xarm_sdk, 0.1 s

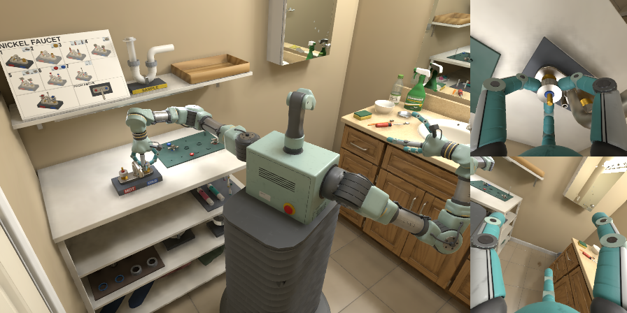R 398 -250 293, 29 95 -9, 95 -30 -4, 142, tips 0 -82 147, 71 41 147, -71 41 147. L -189 619 68, -1 -2 -100, -63 -78 2, 30, tips 0 24 132, 19 -11 132, -20 -11 132. Base. Camera -793 -466 861, 63 56 -54, 66 -75 -1
right.set_servo_cartesian([397.7, -249.6, 293.2, -157.4, -84.5, 50.3])
right.set_gripper_position(850)
right.move_thumb(0.0, -81.8, 146.7)
right.move_index(70.7, 40.8, 146.7)
right.move_middle(-70.7, 40.8, 146.7)
left.set_servo_cartesian([-189.0, 619.3, 68.4, 179.0, -0.2, -39.1])
left.set_gripper_position(182)
left.move_thumb(0.0, 24.1, 131.9)
left.move_index(19.1, -11.1, 132.0)
left.move_middle(-20.3, -11.3, 131.9)
base.move(0.0, 0.0, 0.0)

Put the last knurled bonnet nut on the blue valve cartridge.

right.set_servo_cartesian([397.6, -249.7, 293.3, -157.8, -84.5, 50.7])
left.set_servo_cartesian([-189.6, 618.6, 66.3, 178.9, -0.2, -38.1])
left.set_gripper_position(92)
left.move_thumb(0.0, 15.1, 126.9)
left.move_index(6.1, -4.1, 123.0)
left.move_middle(-8.3, -2.3, 123.9)
